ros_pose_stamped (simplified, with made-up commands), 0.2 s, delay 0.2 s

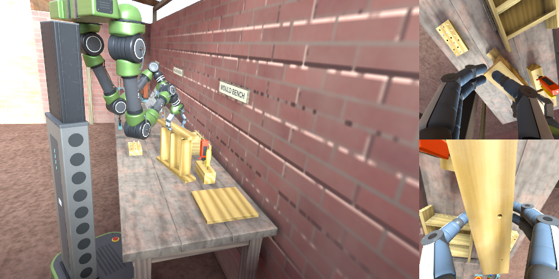R 487 -37 283, -1 1 -100, -99 12 1, 68, tips 0 -41 144, 12 44 147, -12 44 146. L 530 188 384, 0 0 -100, 55 -83 0, 8, tips 0 14 146, 12 -12 146, -12 -12 147. Base. Camera -457 -1317 745, 66 68 -31, 73 -67 8
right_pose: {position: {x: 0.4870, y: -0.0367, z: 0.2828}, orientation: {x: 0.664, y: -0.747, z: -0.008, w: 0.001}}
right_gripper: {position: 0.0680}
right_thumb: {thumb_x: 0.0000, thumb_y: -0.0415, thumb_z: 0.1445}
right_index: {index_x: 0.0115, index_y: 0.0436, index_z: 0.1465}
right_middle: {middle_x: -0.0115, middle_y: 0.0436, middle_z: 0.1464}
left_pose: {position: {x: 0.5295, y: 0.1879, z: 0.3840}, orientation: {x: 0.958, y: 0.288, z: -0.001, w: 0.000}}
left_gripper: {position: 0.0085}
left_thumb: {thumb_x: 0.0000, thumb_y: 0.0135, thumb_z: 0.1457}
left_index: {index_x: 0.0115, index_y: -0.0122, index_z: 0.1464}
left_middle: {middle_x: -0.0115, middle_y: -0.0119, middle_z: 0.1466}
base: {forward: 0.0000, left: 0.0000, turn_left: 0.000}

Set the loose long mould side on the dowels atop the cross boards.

right_pose: {position: {x: 0.4863, y: -0.0399, z: 0.2714}, orientation: {x: 0.664, y: -0.748, z: -0.007, w: 0.000}}
right_gripper: {position: 0.0535}
right_thumb: {thumb_x: 0.0000, thumb_y: -0.0054, thumb_z: 0.1344}
right_index: {index_x: 0.0115, index_y: 0.0126, index_z: 0.1405}
right_middle: {middle_x: -0.0115, middle_y: 0.0115, middle_z: 0.1403}
left_pose: {position: {x: 0.5293, y: 0.1880, z: 0.3840}, orientation: {x: 0.958, y: 0.288, z: -0.001, w: 0.000}}
left_gripper: {position: 0.0089}
left_thumb: {thumb_x: 0.0000, thumb_y: 0.0138, thumb_z: 0.1458}
left_index: {index_x: 0.0115, index_y: -0.0123, index_z: 0.1464}
left_middle: {middle_x: -0.0115, middle_y: -0.0113, middle_z: 0.1465}
base: {forward: 0.0000, left: 0.0001, turn_left: 0.000}
